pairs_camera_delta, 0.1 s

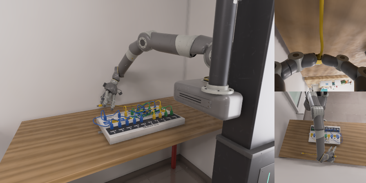R -254 97 1123, -43 89 -15, 51 10 -86, 7, tips 0 -18 158, 30 116 164, 0 13 161, -30 117 163. Base. Camera 404, -1 -97 -23

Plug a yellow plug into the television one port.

position x=+6 y=-55 z=-14 rotation rx=+5.1 ry=-3.0 rz=-0.1 grip=-7 thumb thumb_x=+0 thumb_y=+6 thumb_z=-3 index index_x=+0 index_y=-6 index_z=+4 middle middle_x=+0 middle_y=-10 middle_z=-5 ring ring_x=+0 ring_y=-8 ring_z=+5 | base forward=+0 left=+0 turn_left=+0.0
